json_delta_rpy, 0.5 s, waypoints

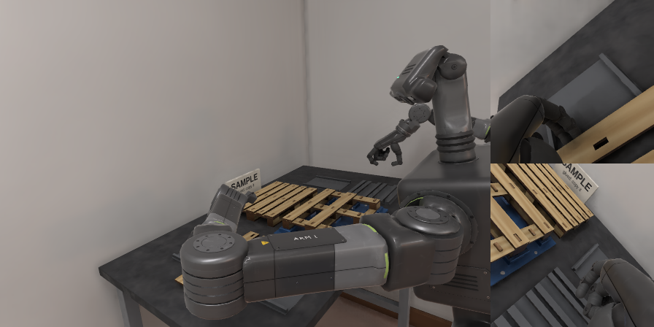R 346 -451 126, 0 0 -100, 96 29 0, 27, tips 16 18 107, 16 76 108, 6 44 74, -10 40 66, -22 39 59. L 569 237 20, 0 0 -100, -100 -1 0, 34, tips 15 -21 125, 23 -70 125, 7 -71 125, -10 -40 66, -21 -39 59. Base. Camera -46 737 502, 65 -71 -27, -75 -66 -8

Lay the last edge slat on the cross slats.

{"right": {"position": {"x": 0.0, "y": 0.3, "z": 0.1}, "thumb": {"thumb_x": -0.1, "thumb_y": 0.1, "thumb_z": 0.0}, "index": {"index_x": 0.0, "index_y": 0.1, "index_z": 0.0}, "middle": {"middle_x": 0.0, "middle_y": 0.0, "middle_z": 0.1}, "ring": {"ring_x": 0.0, "ring_y": -0.1, "ring_z": 0.4}, "little": {"little_x": 0.0, "little_y": -0.6, "little_z": 0.2}}, "left": {"position": {"x": 0.0, "y": 0.1, "z": 0.0}, "grip": 0.18, "thumb": {"thumb_x": 0.0, "thumb_y": -12.4, "thumb_z": -2.2}, "index": {"index_x": -0.7, "index_y": 4.4, "index_z": -1.0}, "middle": {"middle_x": -0.9, "middle_y": 7.4, "middle_z": -1.9}, "ring": {"ring_x": 0.1, "ring_y": 0.1, "ring_z": -5.4}, "little": {"little_x": 0.8, "little_y": -0.1, "little_z": -4.1}}, "base": {"forward": 0.1, "left": -0.2, "turn_left": 0.0}}
